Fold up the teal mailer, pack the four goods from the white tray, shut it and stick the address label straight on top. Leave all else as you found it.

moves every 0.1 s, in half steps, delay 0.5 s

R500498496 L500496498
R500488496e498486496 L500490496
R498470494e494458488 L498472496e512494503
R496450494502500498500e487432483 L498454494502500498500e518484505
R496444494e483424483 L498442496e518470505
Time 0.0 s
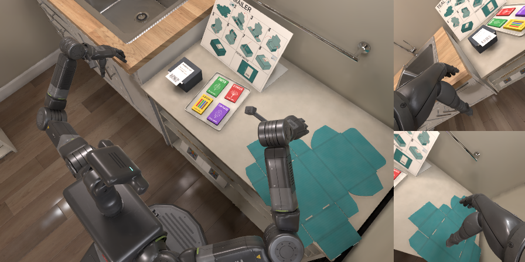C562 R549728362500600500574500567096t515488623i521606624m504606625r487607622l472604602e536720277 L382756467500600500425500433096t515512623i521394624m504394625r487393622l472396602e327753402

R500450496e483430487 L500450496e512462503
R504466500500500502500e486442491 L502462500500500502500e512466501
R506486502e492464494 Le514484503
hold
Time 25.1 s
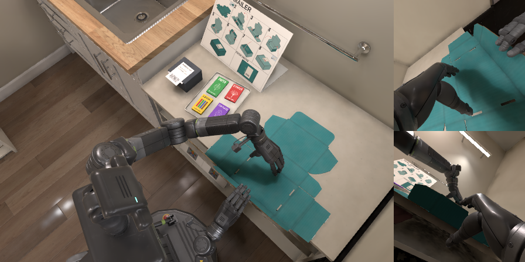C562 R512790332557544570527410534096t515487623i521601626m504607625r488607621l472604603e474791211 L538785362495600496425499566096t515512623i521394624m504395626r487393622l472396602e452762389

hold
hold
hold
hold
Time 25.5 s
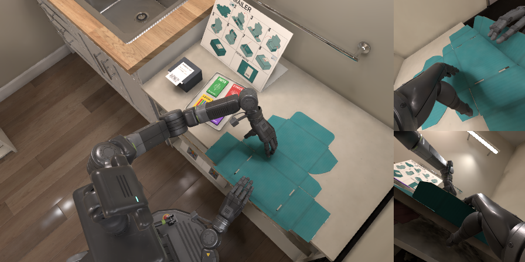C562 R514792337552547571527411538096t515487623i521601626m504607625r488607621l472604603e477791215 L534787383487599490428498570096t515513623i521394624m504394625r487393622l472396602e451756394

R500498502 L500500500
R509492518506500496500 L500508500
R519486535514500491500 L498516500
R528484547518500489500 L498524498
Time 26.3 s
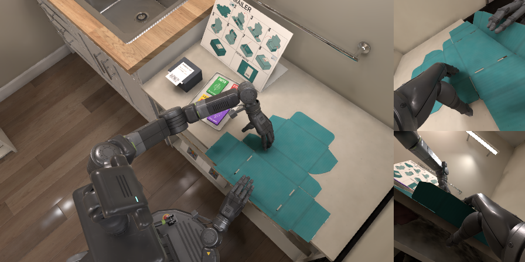C562 R515791339553544572526410536096t515487623i521601626m504607625r488607621l472604603e477792216 L532790389485598489429497570096t515513623i521394624m504394625r487393622l472396602e452754395

R504436504506500496500t500502501
R508430508506500496500 L498510498502502506500m499500501
R512422511508500496500t500503501
R521418517510500494500t500504501
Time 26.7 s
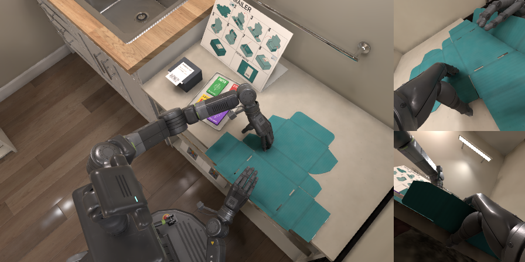C562 R520786346556534576520406527096t515487623i521601626m504607625r488607621l472604603e482792225 L532792389487598488429499570096t515513623i521394624m505394625r487393622l472396602e451756395

R525422523510500494500 L498514498502500506500m498499501
R531430531t500504501e532492545
R533440533506500496500
R525462523t500505502 Lm498499502
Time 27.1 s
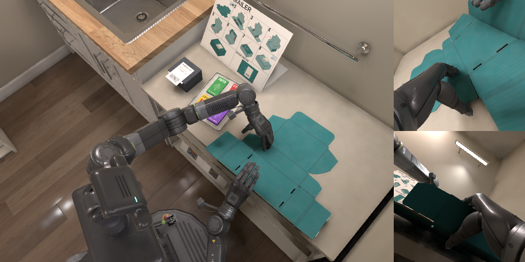C562 R521772348557529577517404523096t515486622i521601626m504607625r488607621l472604603e483793227 L533792389487598488429499570096t515513623i521394624m505394625r487393622l472396602e451756395

R512484509t500506502
hold
Rt501506502
Rt500506502
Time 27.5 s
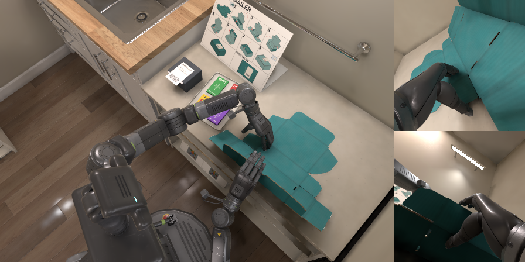C562 R526760352557524578514403519096t515485622i521601626m504607625r488607621l472604603e486792233 L533792389487598487429500570096t515513623i521394624m505394625r487393622l472396602e451756395

hold
R502498500t500503501i500497500m500493501r500493500l500495503 Lm497498500
R504498504502502498500t500501501i500492500m500488501r500488500l500491505
R506496506504502498500t500501500i500493499m500488500r500487500l500490505
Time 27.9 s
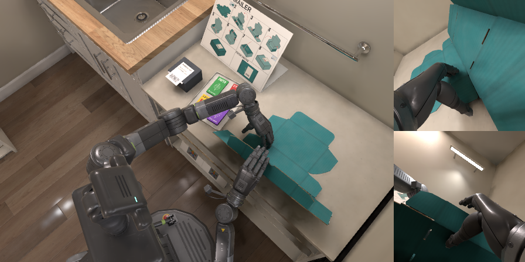C562 R528756355558522579513403518096t515487623i521601626m504607625r488607621l472604603e489791237 L533792389488598487429500570096t515513623i521394624m505394626r487393622l472396602e451756395

R508496508506502496500i500495499m500489500r500487500l500490504 Lm497498501
R508496506506502496500i500493499m500489500r500487500l500490502
R508498508506504496500i500489500m500488500r500487500l500488501 L498512498
R508498508506504496500i500490500m500488500r500488500l500492499
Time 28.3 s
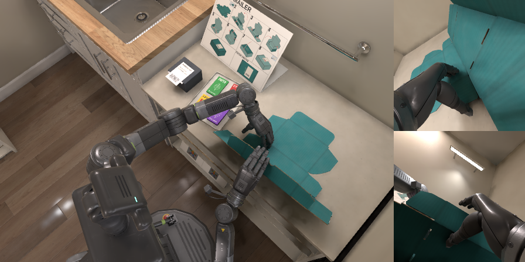C562 R528756355558522579513402518096t515487623i521598627m504603625r488602621l472600604e489791237 L533792389488598487429500570096t515513623i521394624m504394625r487393622l472396602e451756395

R508496508506502496500i500489500m500488500r500488500l500495498 Lm498498500
R508496508506502496500t501502501i500489500m499488500r500488500l500493499
R508498508i500488500m499488500r500489500l500488500
R508502508504502498500t501508503i500493500m500496500r500498500l500494500
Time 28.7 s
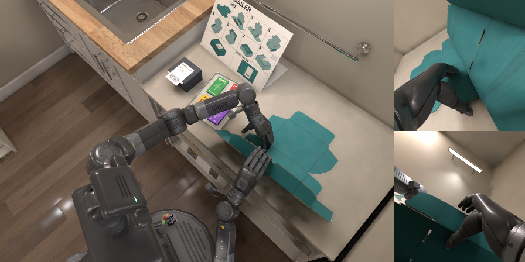C562 R529756356559518578511402515087t515485622i521588626m504587626r488585621l473585610e489791239 L532792389487598487429500571096t515513623i521394624m504394625r487393622l472396602e451756395

R510502508504504498500t501516504i500500499m500502499
R510502508i500502499 Lm499499501
R508500508502502498500t500513501i500500499m500500499r500498500l500498500
R508500508502502498500
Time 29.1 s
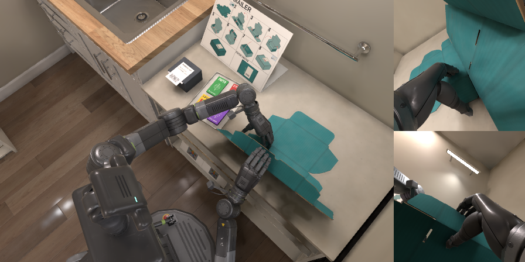C562 R531755357561514578509401511072t514486622i521573626m504571626r488569621l472575609e490791241 L532792389487598488429500571096t515513623i521394624m503393625r487393622l472396602e451756395

R508500508504504498500t500508501i500498500m500498500
R508500508t500508501i500497500m500498500l500499500
R508502506t501509501i500497500m500498500r500499500l500499500
R508502506500502500500t501508501i500497500m500498500
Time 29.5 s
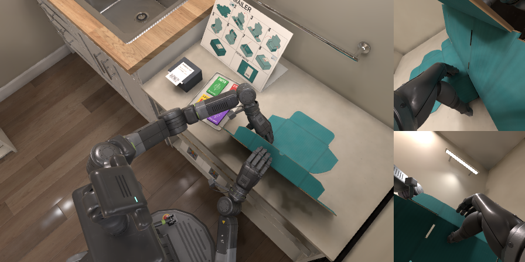C562 R532756359563512577508401510059t515496625i521570625m504571625r488569621l472571609e491790243 L532792389487598487429500570096t515513623i521394624m504393625r487393622l472396602e451756395

R508502506t501509500i500497500m500498500l500499500
R508502506500504500500t501509500m500498500r500499500l500499500
R508502506t501509499i500497499m500498499l500498500 Lm499500500
R506502506502504500500t500510499i500495499m500496499r500499500
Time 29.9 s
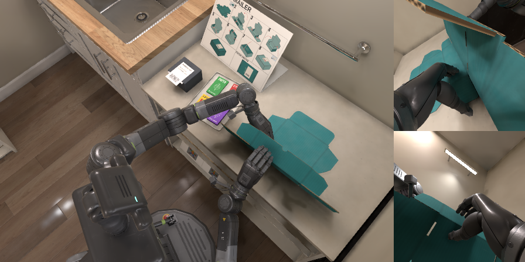C562 R534756360564511576507401508049t515503626i521567625m504568624r488566621l472568609e492790245 L532792389487598487429500570096t515513623i521394624m504393625r487393622l472396602e451756395

R506502508t500517497i500491498m500493499
R506502506500502500500t500517497i500492499
R506502504t501516497i500494499 Lm499500501
R506504504498500500500t501512497m500498500
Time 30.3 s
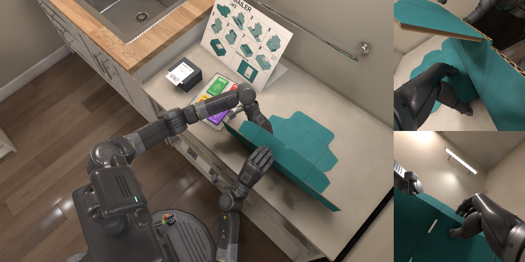C562 R535757361566511575507401508040t516510626i521564625m504566624r488565621l472567609e492789246 L532792389487598487429500570096t515513623i521394624m504393625r487393622l472396602e451756395

R506504504498500502500t501510497i500498499 Lm499500502
R504504504t501508498
R504504504498500502500t500507498i500498499
R504504504498500502500t500506498m500499499
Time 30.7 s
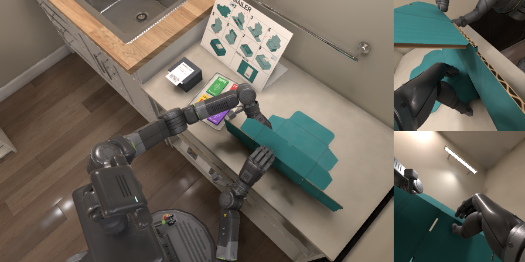C562 R536757363567511574507401508016t516526623i521555623m504559623r488564621l472566609e492789248 L532792389487598487429500570096t515513623i521394624m504393625r487393622l472396602e451756395

R504502504498500502500t498492504i501512504m500506502
R504502502t498489505i501514504 Lm498500501
Rt498488505
R502500500t499493503i500502500
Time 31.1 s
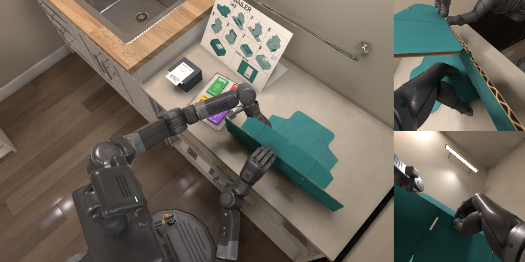C562 R537758363567512574508401509004t517536621i520552622m504558623r488564621l472566609e492789249 L533792389487598487429500570096t515513623i521394624m504393626r487393622l472396602e451756395

Lm499501500
hold
R502500500498500502500
R506498500488502510500t501500500
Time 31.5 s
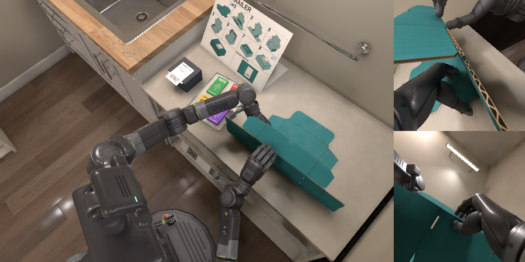C562 R537759364567514573509401510017t515531624i521564625m504563625r488564621l472566609e492789249 L532792389487598487429500570096t515513623i521394624m504393626r487393622l472396602e451756395

R508496502479502519500t501501499e490506504
R510492504471500525500t500502499e510494504
R510492504469500527500t500502499e542478502
R512494503467500529500t500502499
R510498506465500529500m500499500
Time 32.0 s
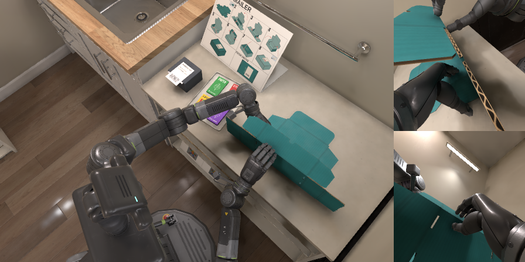C562 R538759364566514573510401510022t514527626i521564625m504563625r488564621l472566609e492789249 L533792389487598488429499570096t515513623i521394624m504393625r487393622l472396602e451756395

R508502504473498523500t500501500
Rm500497499 Lm499501502
Rm500496499
Rm500494499
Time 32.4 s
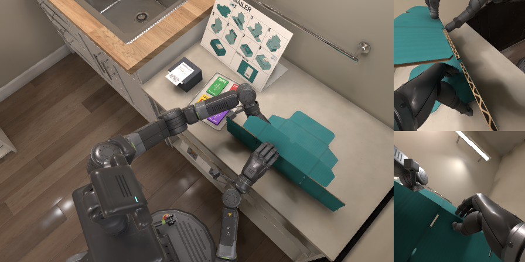C562 R539759365563535569524406525021t515528625i521564625m504564625r488564621l472566609e493789250 L532792389487598488429499570096t515513623i521394624m504393625r487393622l472396602e451756395

R502504500i500499500m500494498
Rm500493498 L498506498m499502501
L500492500
Rm501493498 L493480512504498504500
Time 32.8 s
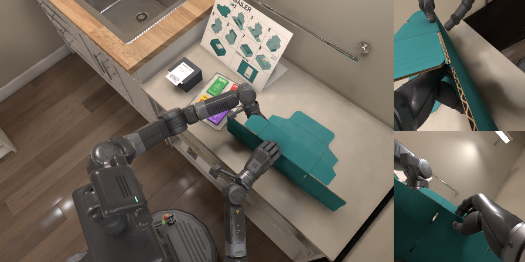C562 R540759365556555562537416541021t515530625i521564625m504567626r488564621l472566609e503782251 L533792389487598488429499570096t515513623i521394624m504393625r487393622l472396602e451756395

L466472543506492500500
Ri499499501m500492498 L435470573508486496500m501500499
L414470588508484494500m501499499
L407468584508484492500
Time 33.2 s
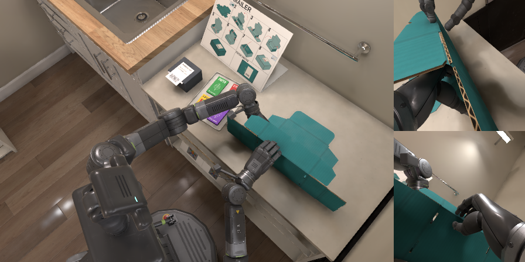C562 R540759365556555562537416541020t515530625i521563625m504566626r488564621l472566609e503782251 L532792389487598488429499570096t515513623i521394624m504393626r487393622l472396602e451756395

L405462576508484492500
Ri500500499m500493497 L401456564508482494500
L398448550508482494500
Rm501493497 L393442537510484494500
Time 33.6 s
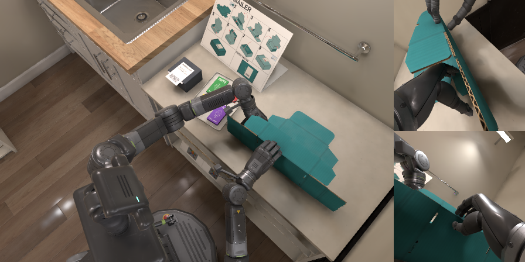C562 R540759365556555562537416541019t515530625i521563626m504565626r488564621l472566609e503782251 L525788399488599491425497566096t515513623i521394624m504395626r487393622l472396602e441756402

Ri501501500 L393436521508484492500
R508506504496502506500 L404438508508486494500
R525504525485502517500 L440460499
R546506548471500529500m500494498 L478484497
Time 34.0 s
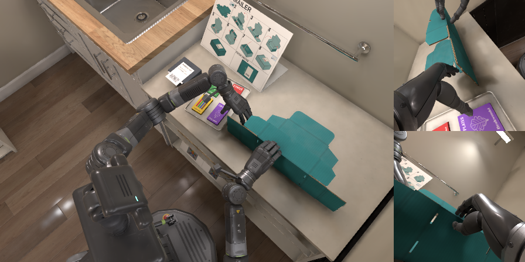C562 R540759365556555562536416541018t515530625i520562625m504564625r488564621l472566609e503782251 L507781414495600495418499557096t515513623i521394624m504394626r487393622l472396602e420757410

R565514567460500538500
R563520565460500538500e555408582
R540516542473500527500
R515508513m500495499
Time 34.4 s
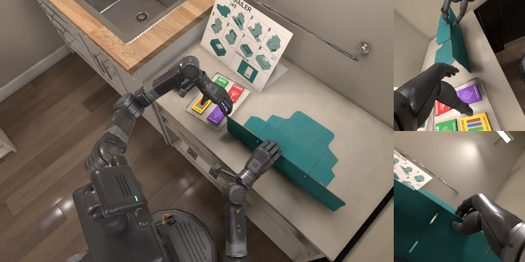C562 R541759365556555561537417541018t515530625i521563625m504563625r488564621l472566609e503782252 L490771418500600500413500549096t515513623i521394624m504394626r487393622l472396602e403754413

hold
hold
hold
R523520521487502513500m500496499 Lt500497501i500503501m500503500r500504500l500502501
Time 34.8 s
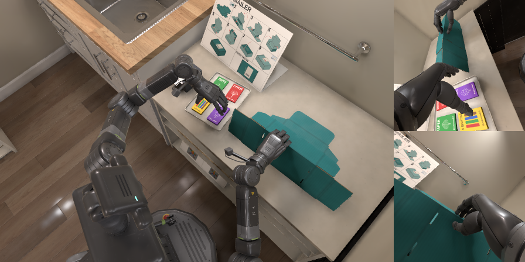C562 R550761376543577547552437557018t515530625i521564625m504563625r488564621l472566609e514768265 L487769418500600500412500548096t515513623i521394624m504394626r487393622l472396602e400753413

R542534544475502523500 Lt500495501i500505501m500504499r500505500l500503502
R548540550471502529500 Li500504501m500504500r500505500
R533532535477500523500m500496499e508436556 Lt500495500i500506500m500505500r500505500
R506506504496500506500e516470503 Lt500494500i500506500m500505500r500505500l500503502
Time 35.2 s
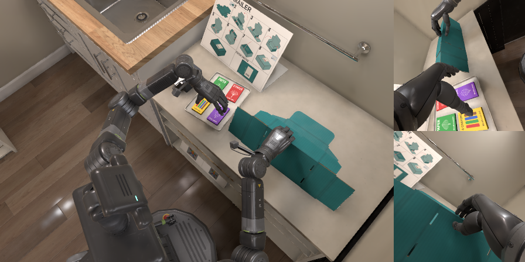C562 R552762378539582543555442560018t515530625i521564625m504562625r488564621l472566609e516764267 L487769418500600500412500548096t515513623i521394624m504394626r487393622l472396602e401753413

R479480473515500487500e516514457 Lt500494500i500505500m500505500r500505500l500503502
R456466448531502475500t500501499m500497499e505556426 Lt499494500i500505500m500505500r500505500l501503502
R443466436537502468500 Lt499493500i500505500m500505500r500505500l501503502
R435474433541500464500 Lt500493500i500505500m500505500r500505500l500504502
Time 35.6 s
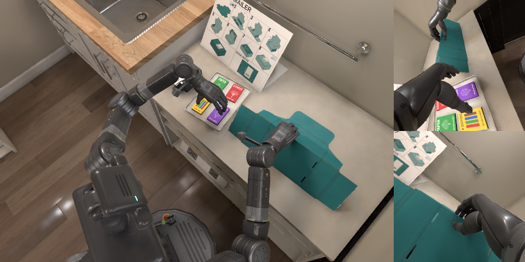C562 R558767384529590532561457566018t515530625i521564625m504563625r488564621l472566609e517756277 L487769418500600500412500548094t515508624i521399625m504398625r488398622l472398604e401753413

R433484429542500462500m500498499 Lt500494500i500505500m500505500r500505500
R431496425544500460500 Lt500494500i500505500m500505500r500505500l500505502
R431506423548500458500m500496498e418602411 Lt500495500i500505500m500505500r500505500
R437514431546500460500m500495498e407592420 Lt500495500i500505500m500505500r500505500l500505501
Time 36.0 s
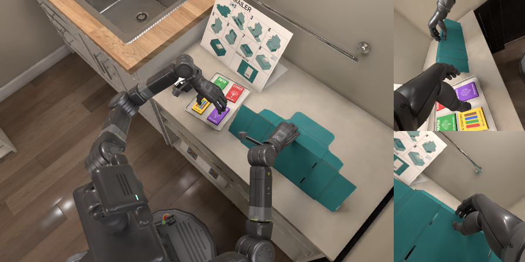C562 R556765381532588536559452565018t515530625i521564625m504562625r488564621l472566609e519756272 L487769418500600500412500548080t515501624i521406625m504404625r488405622l472402606e400753413

R445522440541500464500e409574434 Lt500495500i500505500m500505500r500505500l500505501
R454526450537500466500m500494498e434546445 Lt500496500i500505500m500505500r500505500l500505500
R465522465527498475500e464522461 Lt500496500i500505500m500505500r500505500l500505500
R479514483m500494498e487506481 Lt500496500i500505500m500505500r500505500l500504500
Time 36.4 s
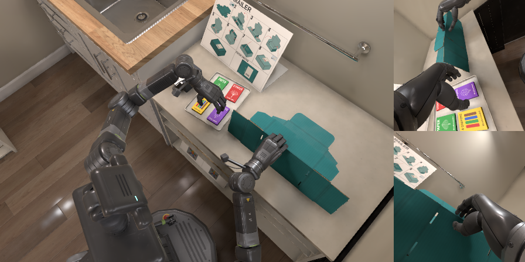C562 R544759369552564556544424547019t515530624i521564625m504565626r488564621l472566609e512773255 L487769418500600500412500548066t515493624i521413625m504411625r488411622l472407608e400753413

Lt500496500i500505500m500505500r500505500l500505500
Lt500497500i500505500m500505500r500505500l500504500
Lt500497500i500505500m500505500r500505500l500504500
Lt500497500i500505500m500505500r500505500l500504500
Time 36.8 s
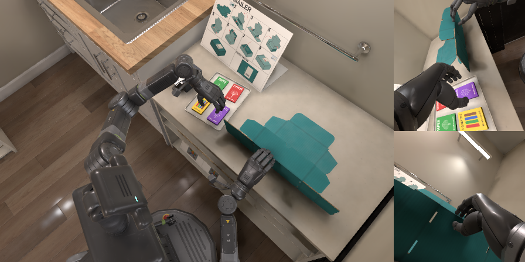C562 R533761357565528570519404521019t515530624i521564625m504565625r488564621l472566609e495788240 L487769418500600500412500548052t515486624i521420625m504418625r488418622l472415609e401753413

Lt500496500i500505500m500505500r500505500l500504500
Rm501495498 Li500505500m500505500r500505500l500504500
Lt500496500i500505500m500505500r500505500l500505500
Rm501495499 Lt500496500i500505500m500505500r500505500l500505500
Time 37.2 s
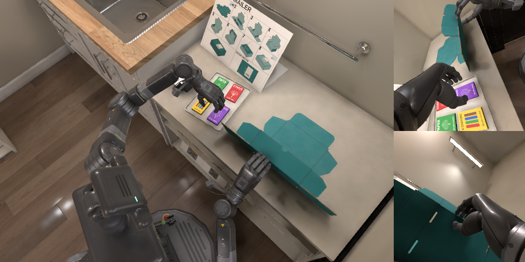C562 R532762356566524571516403518018t515531624i521564625m503563625r488564621l472566609e495788239 L487769418500600500412500548042t515482624i521426625m504424625r488424622l472421609e401753413

Lt500496500i500505500m500505500r500505500l500505500
Ri500499500m500497499l500499500 Lt500496500i500505500m500505500r500505500l500505500
R485498485t500503501i500495500m500500499r500496500l500495500 Lt500496500i500505500m500505500r500505500l500505500
R467494465m500501500 Lt500496500i500505500m500505500r500505500l500506500
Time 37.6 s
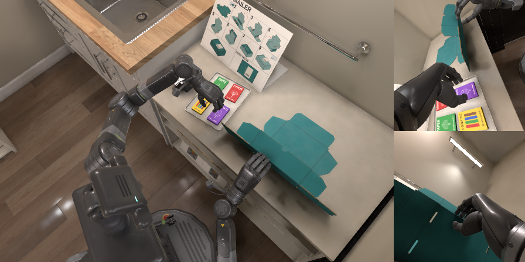C562 R532762356566524571516403518018t515531624i521564625m504563625r488564621l472566609e495788239 L487769418500600500412500548032t515478624i521432625m504430625r488430622l472426609e401753413

R450486448t500504500i500495500r500496500l500495500 Lt500496500i500505500m500505500r500505500l500506500
R444482442t500506500i500495500r500496500l500495500 Lt500496500i500506500m500505500r500505500l500506500
R458486456i500495500r500496500l501495500 Lt500495500i500506500m500505500r500505500l501506500
R479492477t500505500i500495500r500496500l501495500 Lt500495500i500505500m500505500r500505500l501506500
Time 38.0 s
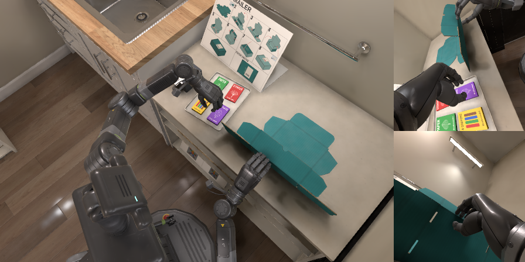C562 R532762356566524571516403518018t515531624i521563625m504563625r488564621l472565609e495788238 L487769418500600500412500548020t515473624i521439626m504437625r488438622l472433609e401753413

Rt500505500i500495500r500495500l500496500 Lt500495500m500505500r500504500l500506500
Ri500498500m500499500r500497500l500499500 Lt500495500
Rt501512495i499493497m500495499r500497500l500499500 Lt500495500
Rt503526488i498486493m500491497r500498500 Lt500495500
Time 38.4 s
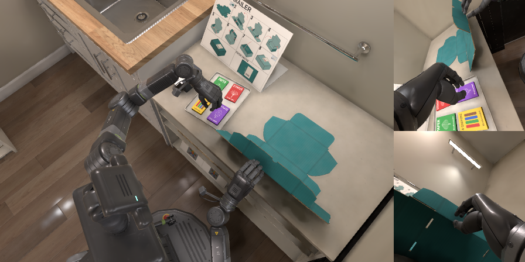C562 R524760348565524572516403518011t515535625i521557626m504564625r488559621l472559609e491790232 L487769418500600500412500548010t515469624i521445626m504443626r488443622l472440609e401753413

Rt505534480i498480490m500489496r500498500 Lt500497500
R500498496t504524488i499484493m500495498 Lt501488495i500507497m500503498
R500496496t504512494i500488496m501500500 Lt502481492i499511495m500505497
Rt503502499i500494498m500502501 Lt503476489i498514494m500506497
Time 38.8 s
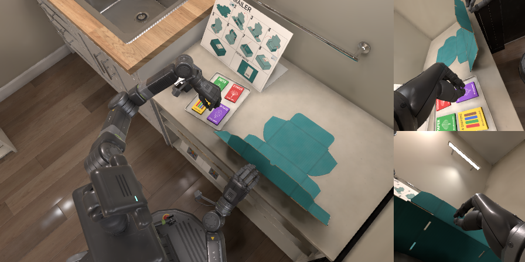C562 R521759345565524572516403518003t515540625i521552626m504564625r488553621l472554609e489790229 L487769418500600500412500548000t515463624i521449626m504449626r488448622l472447610e401753413

Rt502494501i499500500m500503501 Lt502486494i499510496m500503498
Rt502495501i500499500 Lt501496498i501505498m500501500
Ri500499500m500502501 Lt501501500i503503499m500499501
B500499502
